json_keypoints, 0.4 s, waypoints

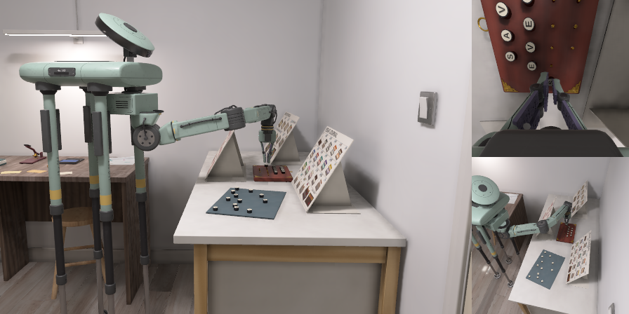R 630 499 63, 0 0 -100, -96 -27 0, 7. Base. Camera 1021 -1515 462, -26 95 -19, 96 27 1
{"arm": {"points": [629.8, 498.7, 183.0, 642.7, 502.3, 63.1, 617.0, 495.1, 63.0]}, "base": [0.0, 0.0, 0.000]}

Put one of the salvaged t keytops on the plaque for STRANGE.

{"arm": {"points": [668.5, 422.8, 200.5, 684.5, 437.8, 80.4, 651.4, 407.7, 80.6]}, "base": [-0.1, -0.2, 0.000]}
